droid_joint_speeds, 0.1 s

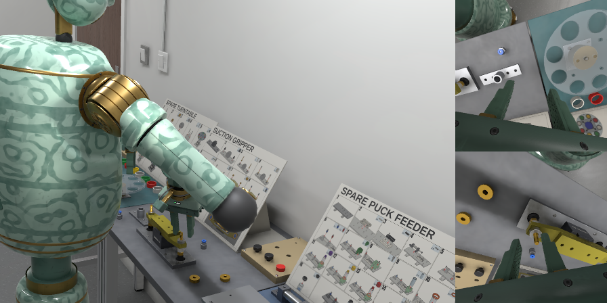R joints 41 46 -76 133 68 -104 84, 304 -143 102, 20 11 -97, -49 87 0, 31. L joints 96 53 -119 117 100 -77 49, 387 250 147, 0 0 -100, 63 78 0, 52. Torso joints 407. Base. Camera -519 -1181 741, 65 70 -30, 75 -66 7

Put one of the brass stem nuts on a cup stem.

[-0.14, 0.55, 0.07, -0.06, 0.29, 0.21, -0.04, 0.60, 0.00, 0.00, 0.00, 0.00, 0.00, 0.00, 0.00, 0.53, 0.000, 0.000, 0.000, 0.00]
